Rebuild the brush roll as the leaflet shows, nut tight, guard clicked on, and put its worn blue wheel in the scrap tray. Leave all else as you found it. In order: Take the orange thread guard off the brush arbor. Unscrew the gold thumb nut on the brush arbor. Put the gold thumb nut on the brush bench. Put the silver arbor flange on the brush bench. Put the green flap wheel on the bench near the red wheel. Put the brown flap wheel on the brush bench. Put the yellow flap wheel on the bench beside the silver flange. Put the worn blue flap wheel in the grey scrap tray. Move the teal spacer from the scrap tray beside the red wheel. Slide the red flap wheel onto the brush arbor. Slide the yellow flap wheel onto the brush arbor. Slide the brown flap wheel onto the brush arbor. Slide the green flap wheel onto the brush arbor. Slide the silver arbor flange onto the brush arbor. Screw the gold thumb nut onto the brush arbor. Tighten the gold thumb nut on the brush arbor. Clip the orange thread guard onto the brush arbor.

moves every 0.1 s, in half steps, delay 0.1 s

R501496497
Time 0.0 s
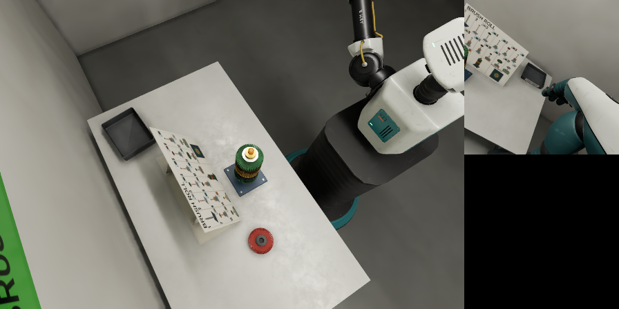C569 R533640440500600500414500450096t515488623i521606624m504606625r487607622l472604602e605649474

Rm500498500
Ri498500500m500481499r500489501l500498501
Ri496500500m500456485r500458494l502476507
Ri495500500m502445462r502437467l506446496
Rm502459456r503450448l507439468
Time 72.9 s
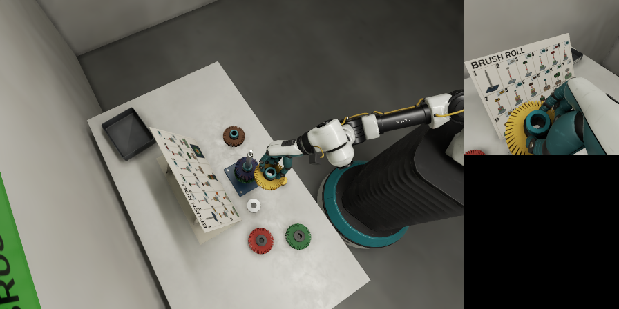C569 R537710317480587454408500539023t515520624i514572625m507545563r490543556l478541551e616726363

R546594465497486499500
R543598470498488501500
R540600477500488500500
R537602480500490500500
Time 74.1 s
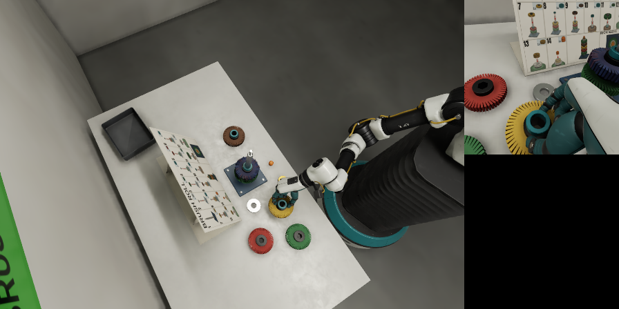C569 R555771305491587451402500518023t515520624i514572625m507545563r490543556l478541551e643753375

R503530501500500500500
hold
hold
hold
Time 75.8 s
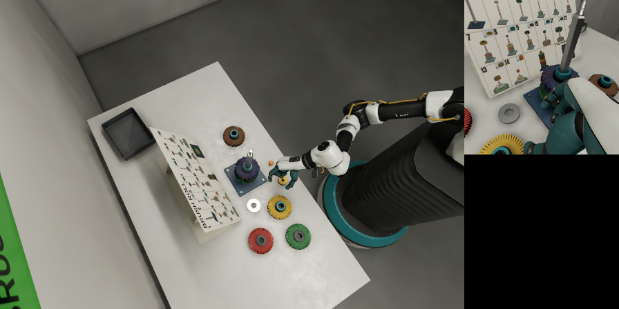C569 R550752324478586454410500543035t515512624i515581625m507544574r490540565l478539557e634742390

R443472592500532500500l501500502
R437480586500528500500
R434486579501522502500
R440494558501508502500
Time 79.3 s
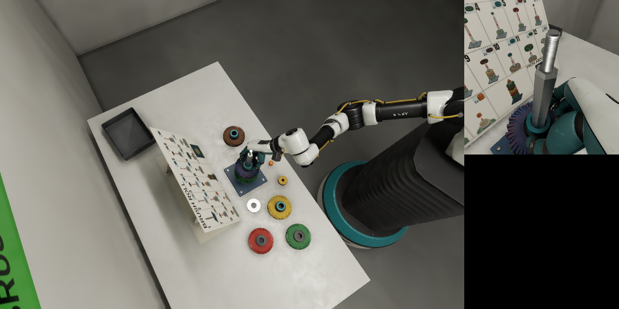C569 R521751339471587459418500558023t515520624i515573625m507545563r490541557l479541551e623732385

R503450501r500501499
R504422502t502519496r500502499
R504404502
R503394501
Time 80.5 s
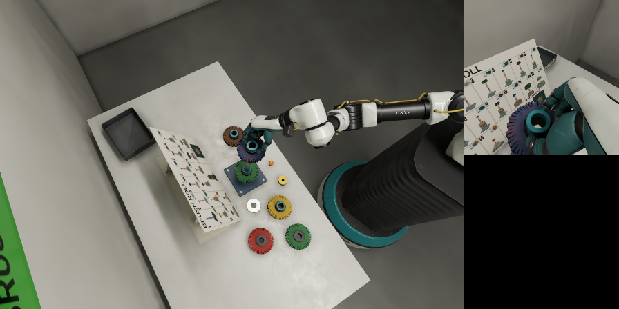C569 R521705340471587459418500558023t516520624i514573625m507545563r490543556l478542551e611716374

R476458547
R473460553
R478466550500498500500
R489478531
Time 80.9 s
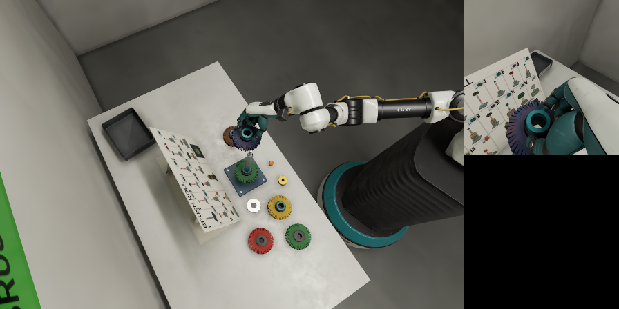C569 R516698349472587459418501557023t516520624i514573625m507545563r490543556l478542551e609710375

R499488513t500519495
hold
hold
hold
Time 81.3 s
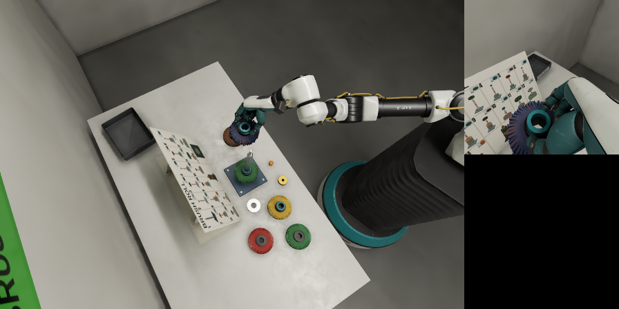C569 R515696351472587459418500557023t515520624i514573625m507545563r490543556l478542551e608707376

hold
B499499501
R503494501 B499497502
B498495503
B496492504
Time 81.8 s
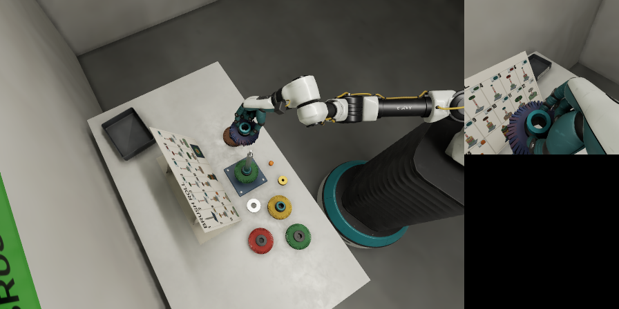C569 R515696351472587459418500557023t514520624i514573625m507545563r490543556l478542551e608707376

B495490505
B494488506
B493486508
B492484509
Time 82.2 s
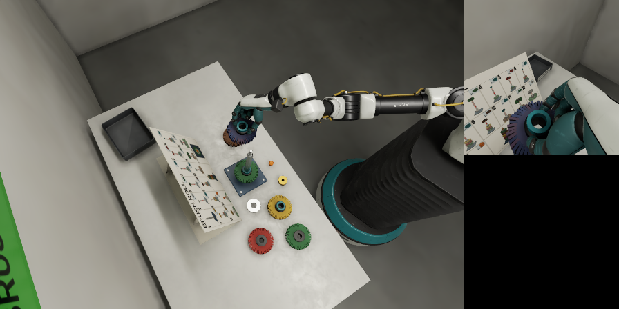C569 R512696352473587458417500556023t514520624i514573625m507545563r490543556l478542551e605707379

B491482510
Rt503519496 B490480511
B490477513
B489475514
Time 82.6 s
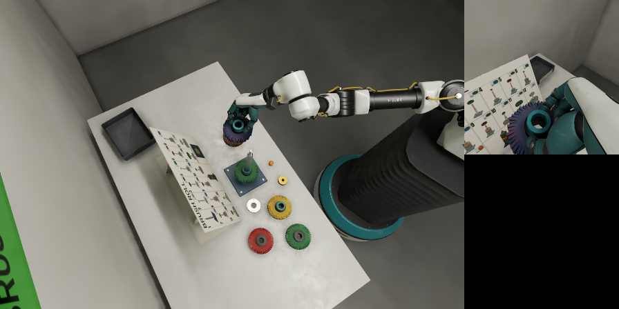C569 R509696354474587458415500553023t514520624i514573625m507545563r490543556l478542551e601707383

B487474514
B486472515
B486471516
B486469517
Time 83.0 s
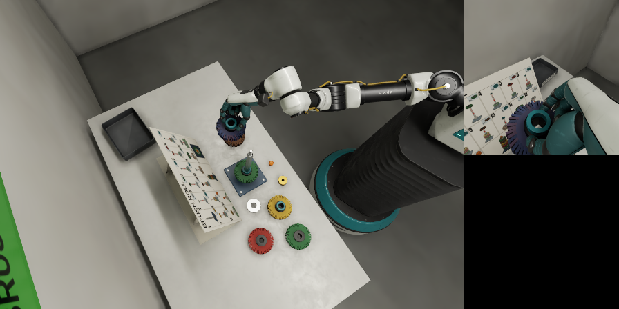C569 R503696355476587456413500549023t515520624i514573625m507545563r490543556l478542551e594707389

B485467518
B484466519
B483464520
B483463520
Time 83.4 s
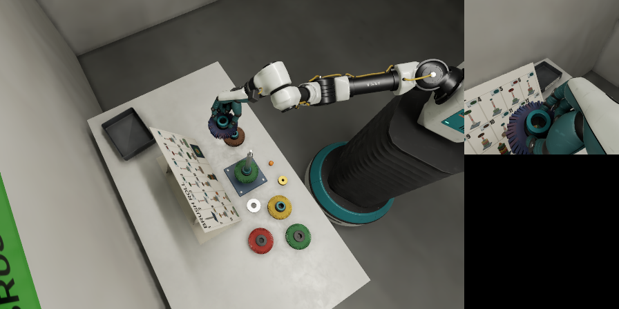C569 R496696357478587455410500544023t515520624i514573625m507545563r490543556l478542551e585707395

B482462521
B481461522
B481460522
B481459522
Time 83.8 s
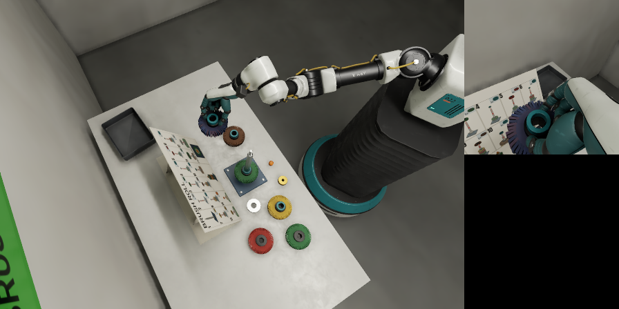C569 R488696359481587454408500539023t515520624i514573625m507545563r490543556l478542551e574707403

B481458523
B481458523
B480457524
B480457524
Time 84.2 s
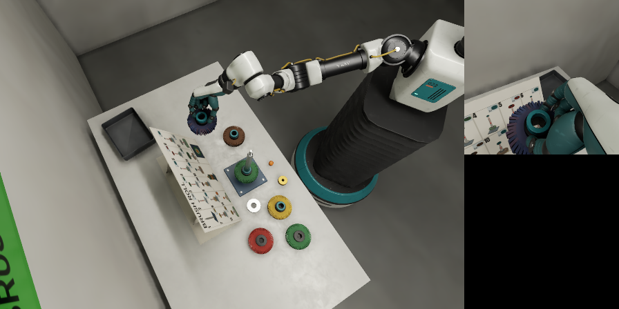C569 R478696360484587453405500532023t515520624i514573625m507545563r490543556l478542551e562707410

B479456524
B480457523
B479456524
B480456524
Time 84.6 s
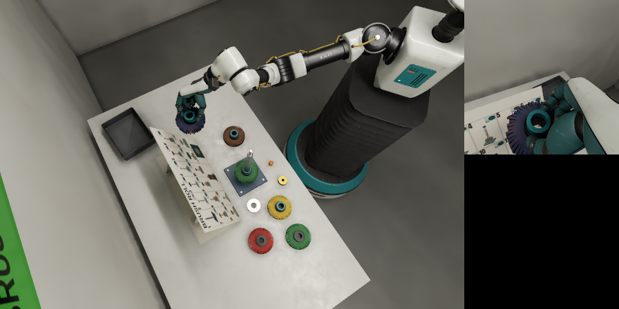C569 R469696361488587452403500525023t515520624i514573625m507545563r490543556l478542551e548707416

B480457524
B480457524
B480457524
B480458523
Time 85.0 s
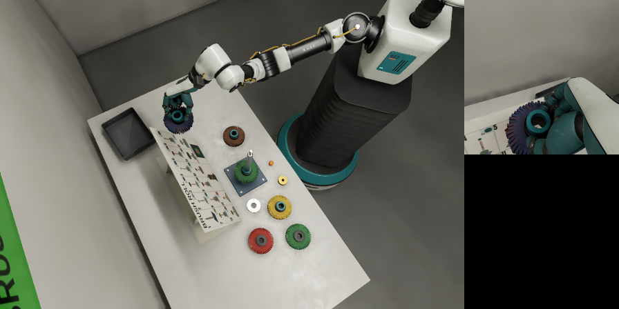C569 R459696361491587451402500518023t515520624i514573625m507545563r490543556l478542551e534707422

B481459522
B481459522
B481460522
B482461522
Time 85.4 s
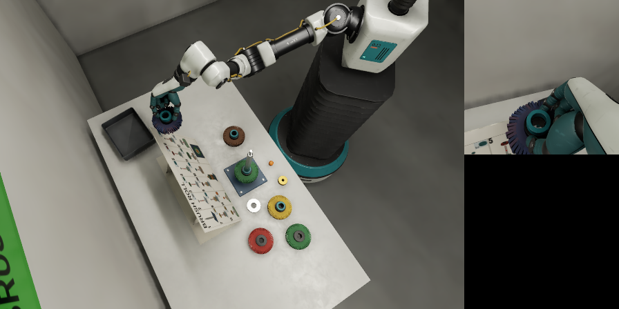C569 R450696361495587451401500511023t515520624i514573625m507545563r490543556l478542551e520707427

B482462521
Rt500519496i503480495 B483463520
B484465519
B484466519
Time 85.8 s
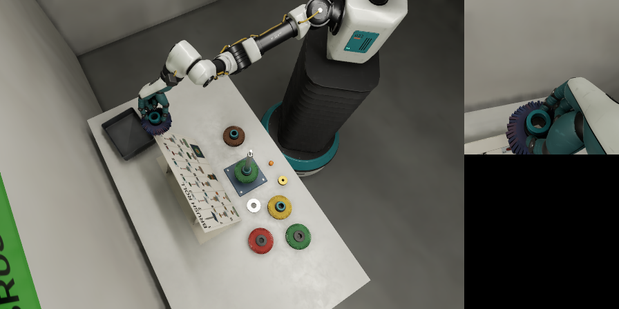C569 R441696360498587450400500505023t515520624i514573625m507545563r490543556l478542551e508707430

B484467518
B485469517
Rt503519496 B486471516
B487472515
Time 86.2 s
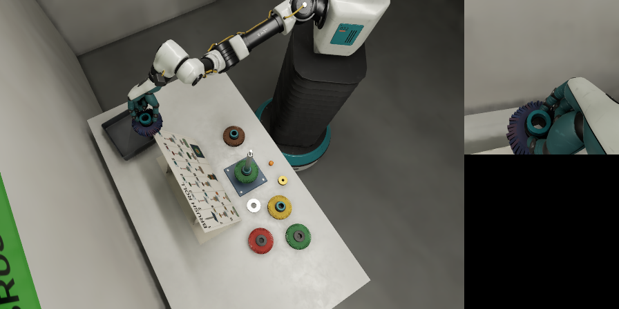C569 R434696358501587450400500500023t514520624i514572625m507545563r490543556l478542551e496707432

B488474514
B489476514
B489477513
B490479511
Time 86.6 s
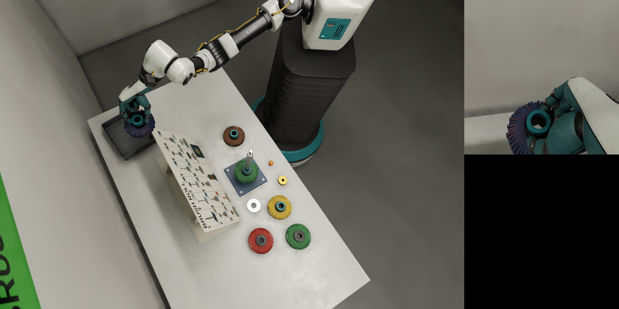C569 R428696357503587450400500495023t515520624i514572625m507545563r490543556l478542551e487707433

B491482510
B492484509
B493486508
B495488507
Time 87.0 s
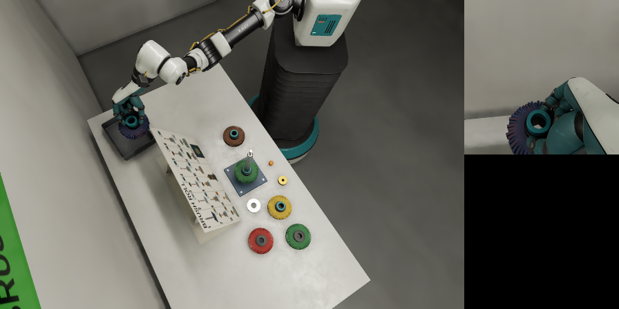C569 R424696356504587450400500492023t515520624i514572625m507545563r490543556l478542551e481707434

B496491505
B496493504
B497495503
B498496502
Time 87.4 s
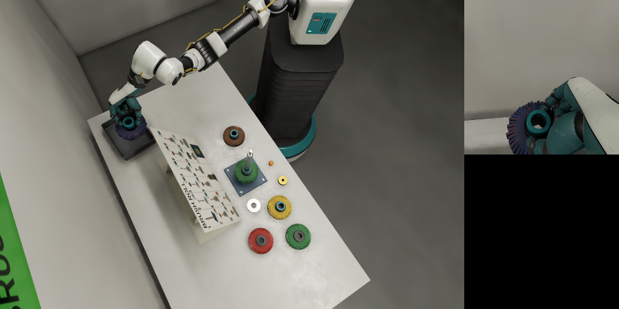C569 R422697355505587451400501490023t515520624i514572625m507545563r490543556l478542551e477707434

hold
hold
hold
hold
